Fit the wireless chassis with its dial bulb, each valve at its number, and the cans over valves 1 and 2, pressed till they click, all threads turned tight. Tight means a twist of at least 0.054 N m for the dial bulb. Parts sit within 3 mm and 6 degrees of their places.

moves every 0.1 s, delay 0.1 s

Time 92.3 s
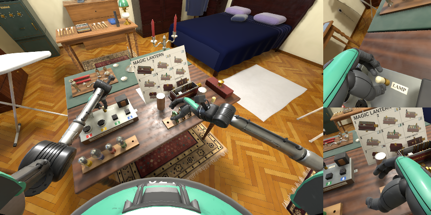C551 R518609329426567503504500600052t515513624i524580625m506580625r490540566l479539560e613577248 L412640362501600501599500487025t515473624i524433625m506433625r490460565l479461559e422591272 E500550

L502502502497472500500
hold
hold
hold
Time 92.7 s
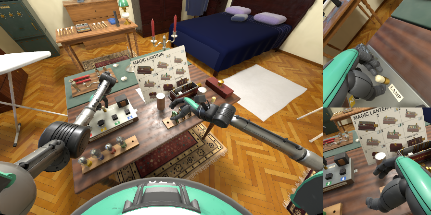C551 R518609329426567503504500600052t515513624i524580625m506580625r490540566l479539560e612577248 L412640362500600500597500523025t515473624i524433625m506433625r490460566l479461560e432583284 E500550

L499503503500500500500
L499503504t500498500i500501500m500502500
Lt500495500i500504500m500505500
Lt500495500i500504500
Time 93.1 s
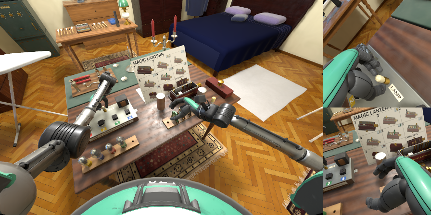C551 R518609329426567503504500600052t515513624i524580625m506580625r490540566l479539560e613577248 L412640362500600500597500523024t515473624i524434625m506434625r490460566l479461560e432583285 E500550

Lt500495500i500505500m500505500
Lt500495500i500505500m500505500
Lt500496500i500505500m500505500
Lt500500499i500505500m500505500
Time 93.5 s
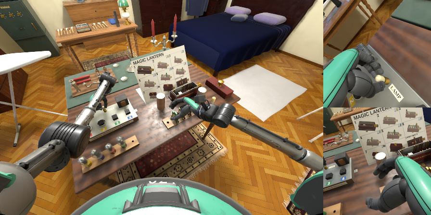C551 R518609329426567503504500600052t515513624i524580625m506580625r490540566l479539560e613577248 L412640362500600500597500523012t515467625i524440625m506440625r490460566l479461560e432583285 E500550

Lt500501500i500505500m500500499
Li500505500m500500499
Lt500499500i500501500m500502499
L499503504t500494498i499502499m500505499r500500499l500500499
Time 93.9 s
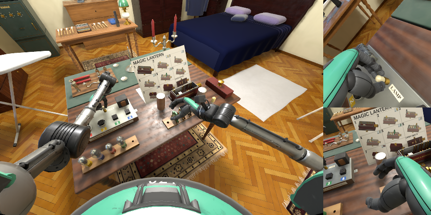C551 R518609329426567503504500600052t515513624i524580625m506580625r490540566l479539560e613577248 L412640362500600500597500523010t515468625i524444626m506441625r490460566l479461560e432583285 E500550

Lt501491497i499503498m500506498r500500497l501500497
L499503504500501500500t501491497i499504498
L498503503500518500500t501492498r500500497
L498503503500539500500r500500497l501500498e473528459
L499503502501551500500t501491498m500506498l500500498
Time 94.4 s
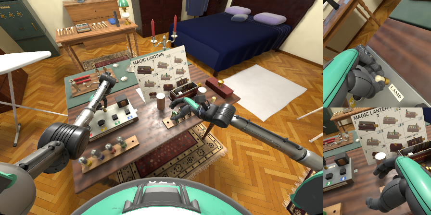C551 R518609329426567503504500600052t515513624i524580625m506580625r490540566l479539560e612577248 L412640362500600500599500513008t515466624i524445625m506443625r490460563l479461557e430585282 E500550

L499503501501554499500t501488497i499503499r500500497l500500498
L499503502500554499500t501487496m500506497r500500497l500500498
L499503502500555500500i499504499l500499498e457496463
L499503502501555500500r500499497l500499498
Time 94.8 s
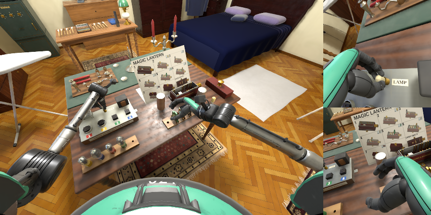C551 R518609329426567503504500600052t515513624i524580625m506580625r490540566l479539560e613577248 L413640362500600499580499441007t516467624i524445625m506444625r490460560l479461554e414592265 E500550

L498503501501555499500t499488496l500499498
L498503502500553499500
L498504502500550499500
L498504502500547499500r500499499l500499499
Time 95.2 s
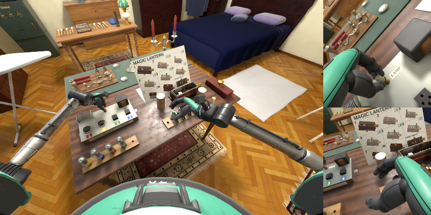C551 R518609329426567503504500600052t515513624i524580625m506580625r490540566l479539560e613577248 L413641361500600499514499401007t516466624i524445625m506443625r490459557l478459552e398585257 E500550

L497503502500545499500e487482508
L496503503500544499500
L495504503500546499500m499507497r499498499
L494503504501547499500
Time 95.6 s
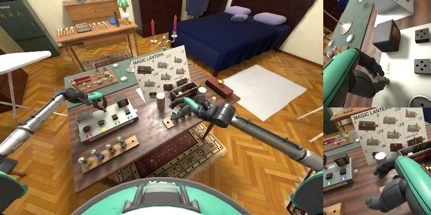C551 R518609329426567503504500600052t515513624i524580625m506580625r490540566l479539560e613577248 L412640361499600499450499413007t516466624i524445625m506443625r490458556l478458551e395578263 E500550

L495503505501533499500
L495503505500514499500
L495503505
hold
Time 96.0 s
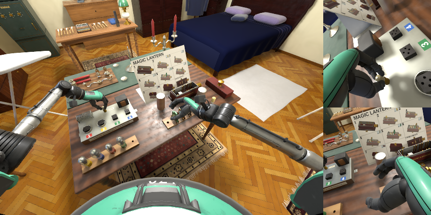C551 R518609329426567503504500600052t515513624i524580625m506580625r490540566l479539560e612577248 L412640361500600500417500445007t516466624i524445625m506443625r490457556l478458551e401575274 E500550

Lt498491497i499504498m500506497
L495503505500499500500t499496499i499502499m500502499
L495503505500497500500t500501500i500499500m500499500
L495503504500492500500t500501500m500499500
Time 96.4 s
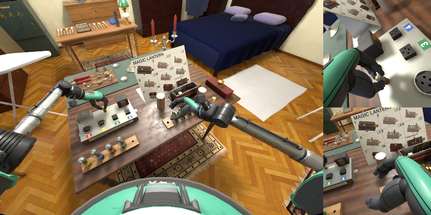C551 R518609329426567503504500600052t515513624i524580625m506580625r490540566l479539560e612577248 L412640361500600500417500444008t516466624i524444625m506443625r490457556l478458551e401575274 E500550

L496503504500487500500t500502500i500498500m500498500
L497503503499476501500t500502500i500498500m500498500
L498504502499464501500t500504500i500495500m500495500
L499504502500457500500t499506500i500491500m500493500r500501502l500500503e481505463
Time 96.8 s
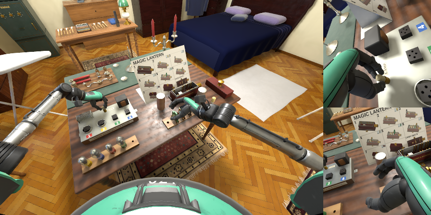C551 R518609329426567503504500600052t515513624i524580625m506580625r490540566l479539560e613577248 L412640361499600499435499424013t516468624i524441626m506440625r490457556l478458551e398577268 E500550

L499503503500456499500t499504500i499491499r500502506l500501504e488505471
L499501503500457499500i499495500r500502504l501502506
L500502503500455500500i500499500m501499500r500502506l501501503
L499502504500450500500r500501505l500500502
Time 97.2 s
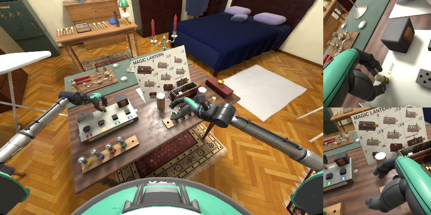C551 R518609329426567503504500600052t515513624i524580625m506580625r490540566l479539560e613577248 L412641361500600499493499400025t515473624i524432625m506434625r490459560l478460556e394580258 E500550

L498502504499446500500i500501500l500500502
L497502503499442500500
L498503503499440501500r500500502
L499503503498439501500l501500501
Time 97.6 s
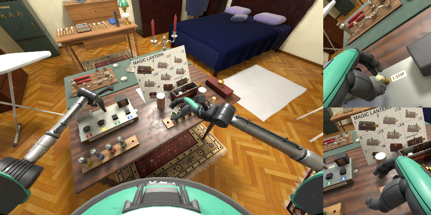C551 R518609329426567503504500600052t515513624i524580625m506580625r490540566l479539560e613577248 L413640361501600500566499425025t515473624i524433625m507434625r490460565l478460558e405589260 E500550

L499502503498439501500
L499502503498440501500l501501501
L500503503497446500500
L501503503497467500500
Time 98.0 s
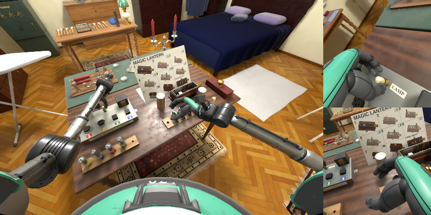C551 R518609329426567503504500600052t515513624i524580625m506580625r490540566l479539560e613577248 L412640362501600501600499503025t515473624i524433625m507434625r490460566l479461559e425589276 E500550

L501502502498488500500
hold
hold
hold
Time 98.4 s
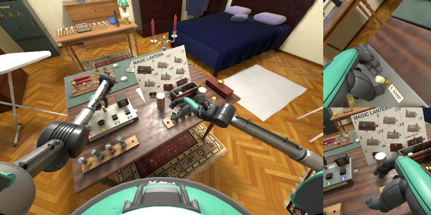C551 R518609329426567503504500600052t515513624i524580625m506580625r490540566l479539560e613577248 L412640362501600500597499523025t515473624i524433625m507434625r490460567l479461559e431583285 E500550

Lm500501500
Lt500496500i500505500m500505500
hold
L499503503t500496500i500505500m500505500
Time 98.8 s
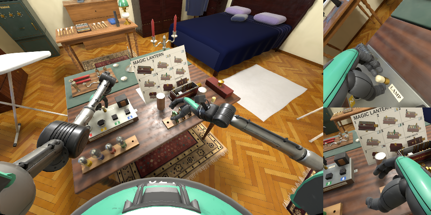C551 R518609329426567503504500600052t515513624i524580625m506580625r490540566l479539560e613577248 L412640362501600500597499523021t515471624i524435625m507436625r490460567l479461559e431583285 E500550

Lt500496500i500505500m500505500
Li500505500m500505500
L499503504t500497500i500505500m500505500
Lt500501500i500505500m500500499
